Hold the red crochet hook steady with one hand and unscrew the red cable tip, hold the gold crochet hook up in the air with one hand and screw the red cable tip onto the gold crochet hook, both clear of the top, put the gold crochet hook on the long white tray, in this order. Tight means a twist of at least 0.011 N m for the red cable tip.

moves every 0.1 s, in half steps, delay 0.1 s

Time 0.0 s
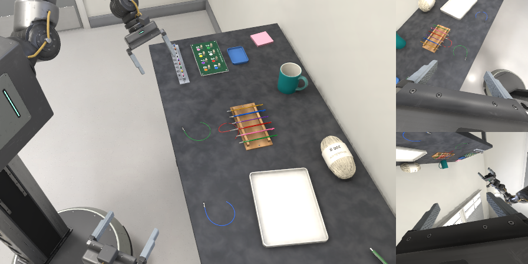C552 R460713350538507592407500538110e373725281 L465718494547573450416520450110e398615539

hold
L500502500
L502508500500496502500e499510506
L504518503497492506500e497522516
L508528503494488511500e500538524
L512540502493484515500e503554531
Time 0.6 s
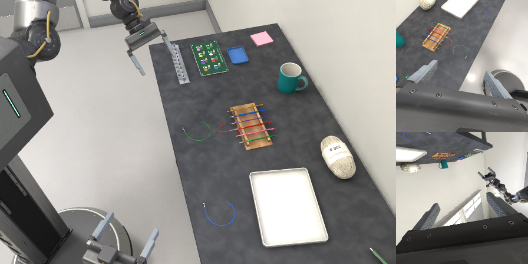C552 R460713350538507592407500538110e373724281 L465721494546574451417517447110e398619542

L516548499493482517500e506570536
L523554494493478519500e512582537
L528558489494476521500e522590534
L536558482496476522500e534598528
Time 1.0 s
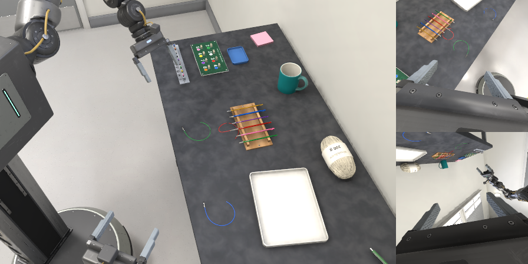C552 R460713350538507592407500538110e373725281 L469731493543577453424503435110e401636550

L545550475498476522500e547598520
L552542470501478520500e557598510
L559530466503478517500e569586500
L565518467506478511500e577576487
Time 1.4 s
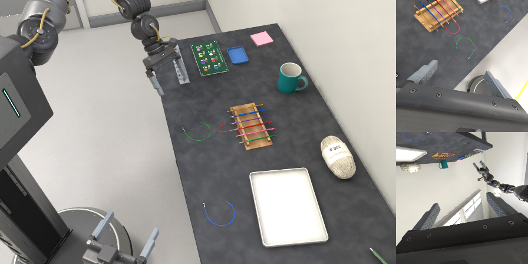C552 R460713350538507592407500538110e373724281 L477741489539582458435492424110e409651552

L567502467509480508500e581562480
L566490469511480506500e581552476
L566476473512482502500e578534469
L559470476511484498500
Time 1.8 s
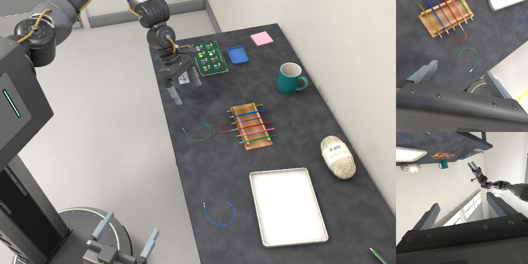C552 R460713350538507592407500538110e373725281 L491742482539587468448492415110e425665548

L552468481511486496500
L543468485509490495500
L532474489507492495500
L519482493505494497500
